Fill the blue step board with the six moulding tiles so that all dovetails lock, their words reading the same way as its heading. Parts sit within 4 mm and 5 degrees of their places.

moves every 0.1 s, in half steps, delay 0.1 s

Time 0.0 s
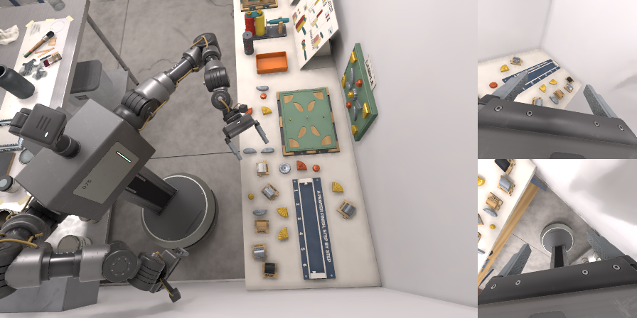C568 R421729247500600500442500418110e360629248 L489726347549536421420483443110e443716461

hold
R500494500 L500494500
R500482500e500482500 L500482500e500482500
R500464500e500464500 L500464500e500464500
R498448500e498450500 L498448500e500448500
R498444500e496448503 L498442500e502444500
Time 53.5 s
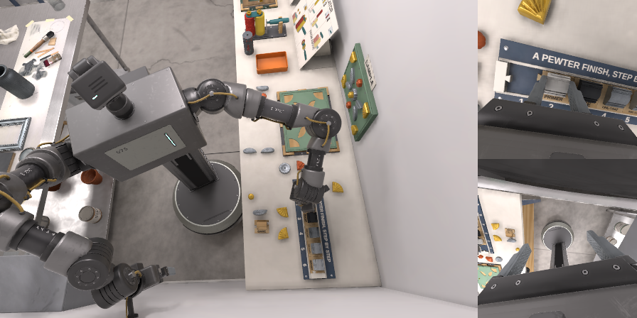C568 R413709240500600500408500462110e362609274 L547803313531595501503500400041e548708361

hold
L500496500
L500478500
L496460499e506476499
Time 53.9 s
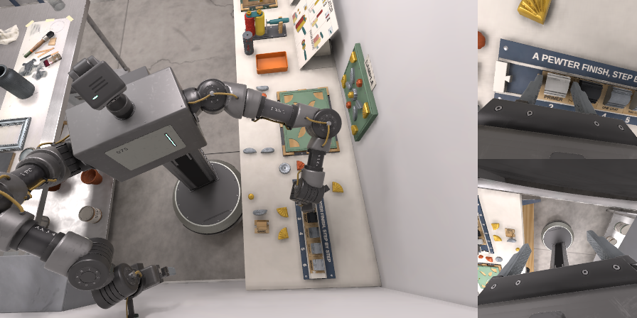C568 R413709240500600500408500462110e362609274 L547803313531595501503500400056e548708361

L483446493500500498500e505460479
L466446487501500496508e501452457
L440462477501502492500e488458423
L420480468500502490500e470466391
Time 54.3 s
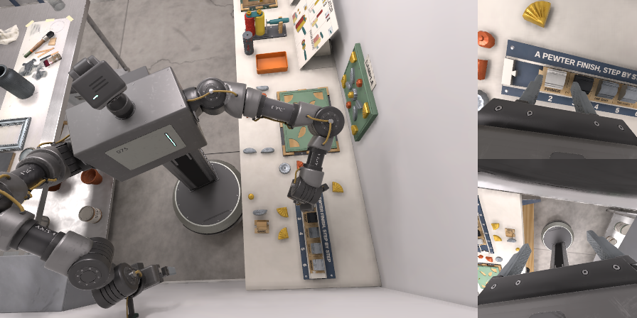C568 R414709240500600500408500462110e362609274 L544794312532595500503499400056e549701358

L403494463502502486500e451470358
L396496458502502486500e428468339
L392496459501504484500e402468329
L392496459501502484500e378466331
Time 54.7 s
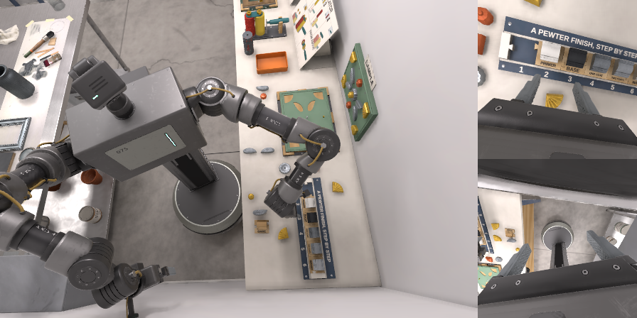C568 R413709240500600500408500462110e362609274 L527792305539592500501499400064e541695334

L390498459501502484500e357468341
L392500461500502486500e344470361
L401512463500502488500e347484389
L414524469500502488500e359506417
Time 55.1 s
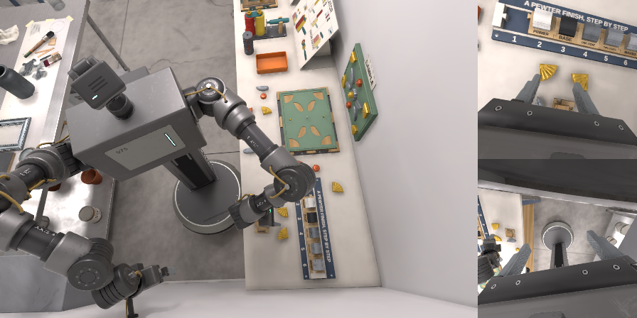C568 R413709240500600500408500462110e362608274 L507791297549587499500500400064e516689303

L435528476501502492500e388518447
L457526483501500494500e415512465
L478516491500500498500
hold
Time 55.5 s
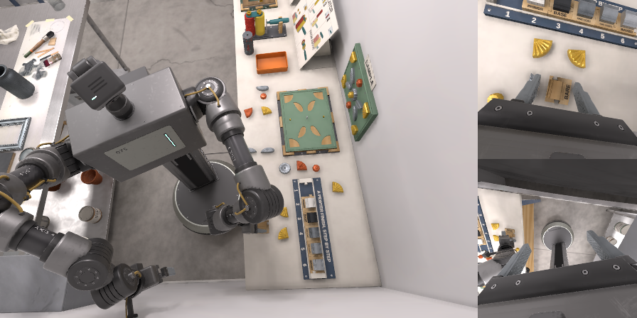C568 R413709240500600500408500462110e362609274 L494796292554584499499500400064e493691291

hold
hold
hold
L500518498
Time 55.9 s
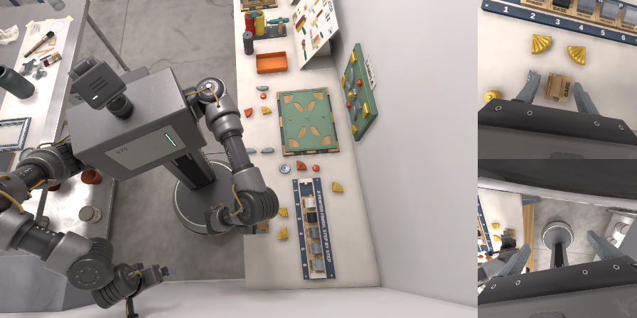C568 R413709240500600500408500462110e362609274 L493797291554584499499500400064e491691290

L502534498502498500492
L502540500
L502530500
L500518500
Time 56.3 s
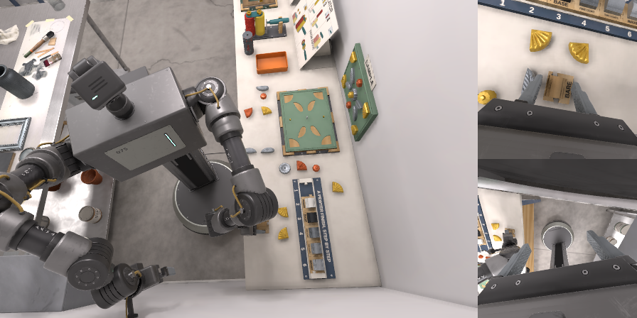C568 R413709240500600500408500462110e362609274 L493802291554584500499501400056e491695290

L498510500
hold
hold
hold
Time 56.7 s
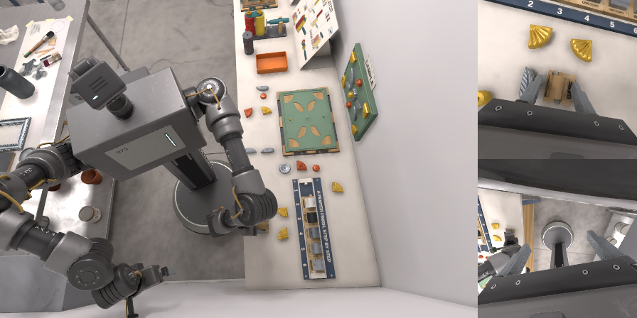C568 R413709240500600500408500462110e362609274 L493804291554584500499501400056e490698290

L500500500498500500474
hold
L500500500500500500500
hold
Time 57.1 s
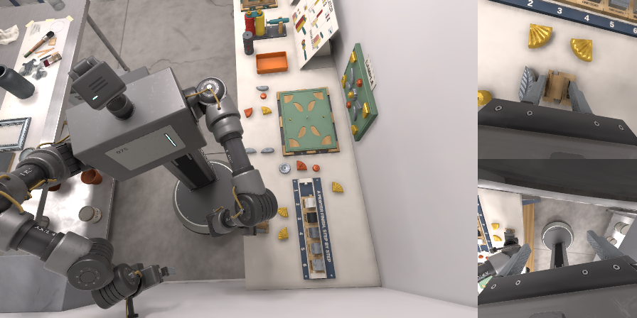C568 R413709240500600500408500462110e362609274 L493804291554584500499500400041e490698290

hold
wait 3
L500470500
L502444502500502500500
L513430508500510500500e516436499
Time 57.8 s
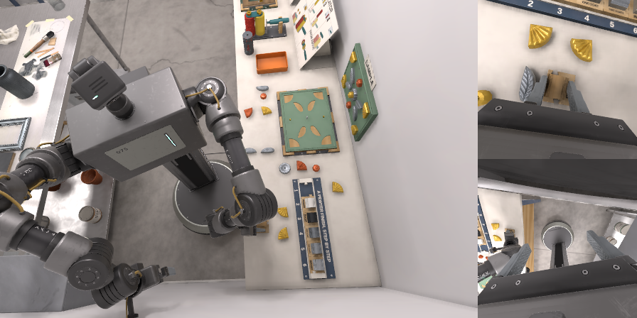C568 R413709240500600500408500462110e362609274 L493803291554584500499500400040e491697290

L529442518500522500500
L551462530500538500500
L569480540500552500500
L583492550500562500500e608504558
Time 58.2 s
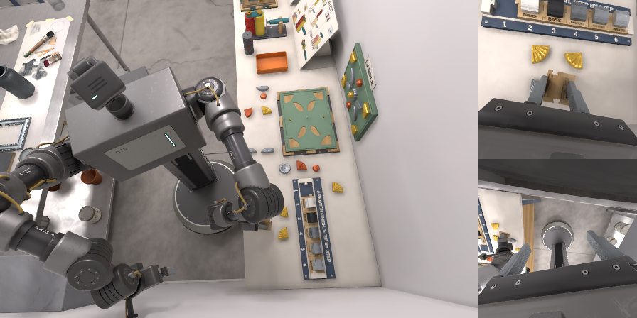C568 R413709240500600500408500462110e362609274 L497792294554584492486500401040e496686292

L583498552500566500500e640518589
L568502546500556500500e638518602
L550500533500540500500e620512606
L534500525500530500500e614514617
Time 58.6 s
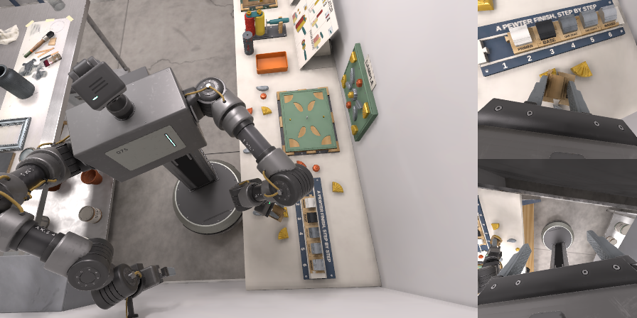C568 R414709240500600500408500462110e362609274 L512791303546584472448500415040e520687306

L530500524500528500500e621518649
L530500524498530500500e621520687
L532500523498528500500e609524711
L532500523498528502500e582524720
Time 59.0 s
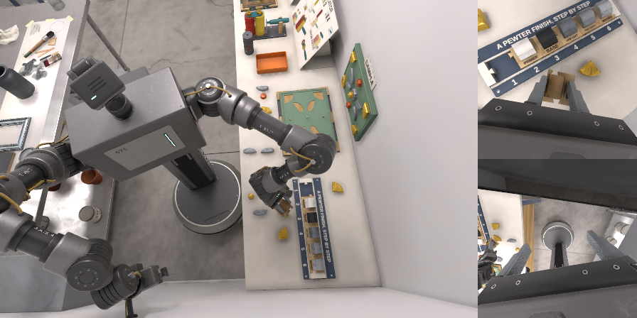C568 R413709239500600500408500462110e362609274 L519791308540584464432501426040e541690332

L532496521498528502500e553520706
L529494518498528500500e531518679
L527492516498528500500
L538496524498536500500
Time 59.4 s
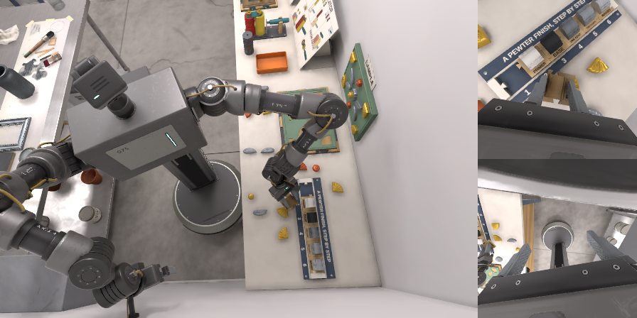C568 R414709240500600500408500462110e362609274 L525792313533584458421501439040e552694369

L556498536498550502500
L570500547496560503500
L571502549496562503500
L560508545498554500500
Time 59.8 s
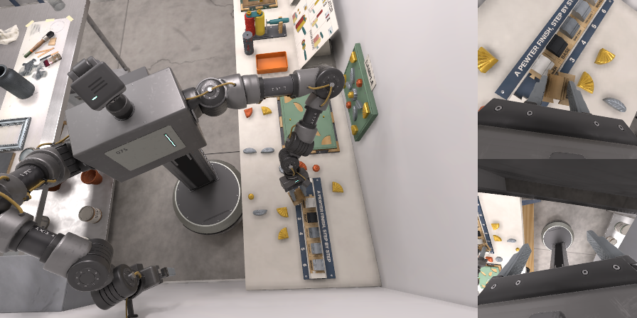C568 R413709240500600500408500462110e362609274 L535791319520584450407501464040e551692397

L544516533498542500500
L528520522500528500500
L516516512500516500500
L507516505
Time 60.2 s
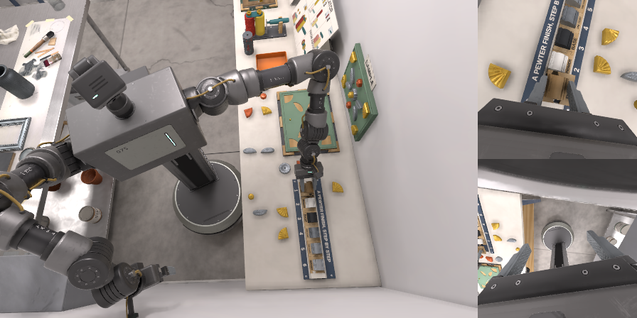C568 R413709240500600500408500462110e362609274 L544794327504584445400500493040e548689407

L503524504
L500526502
L500516500500500500500
hold
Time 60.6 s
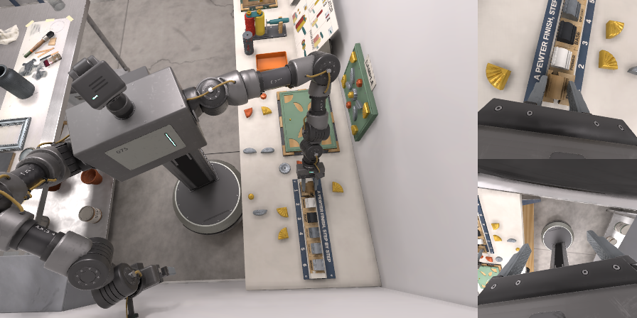C568 R413709240500600500408500462110e362609274 L545798328502584445400500496040e549691405

hold
hold
L500502500
L500504500
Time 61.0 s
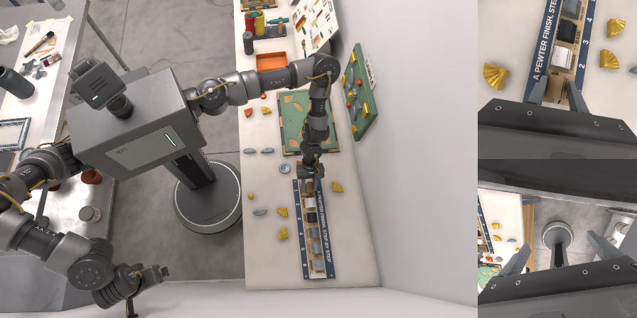C568 R413709240500600500408500462110e362609274 L545799327502584446400500496040e549691405

L498508500
L498510500
L500516500
L500520500
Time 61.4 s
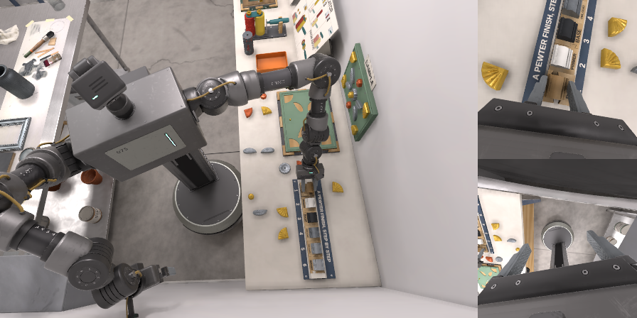C568 R413709240500600500408500462110e362609274 L545800327502584445400500496040e549691403

hold
hold
hold
L500502502500502500516
hold
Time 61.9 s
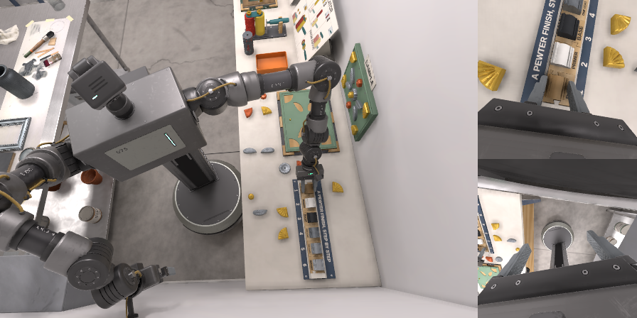C568 R413709240500600500408500462110e362609274 L545802327502584445400500496040e550693402

hold
hold
hold
hold
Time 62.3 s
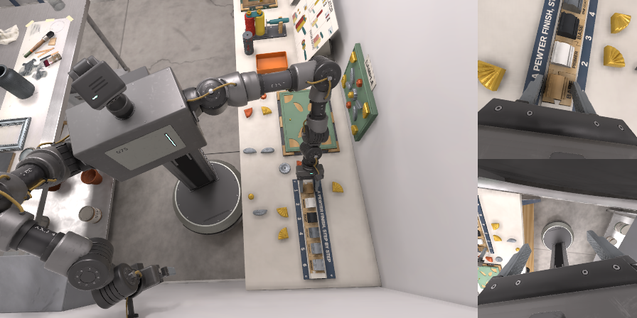C568 R413709240500600500408500462110e362609274 L545803327502584445400500497056e550693402

L498486500
L498466500
L494454501
L484454503
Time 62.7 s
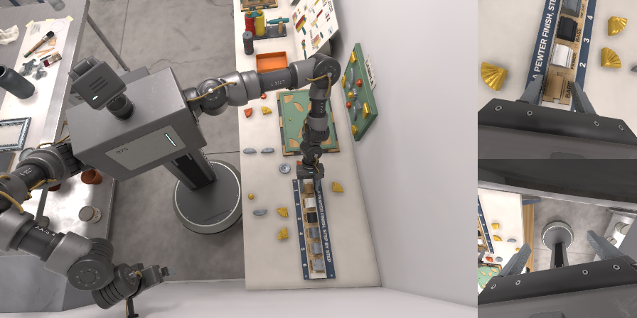C568 R413709240500600500408500462110e362609274 L545799327502584445400500497056e549692404

L469458507500500500524
L454458514
L442454515
L434444517
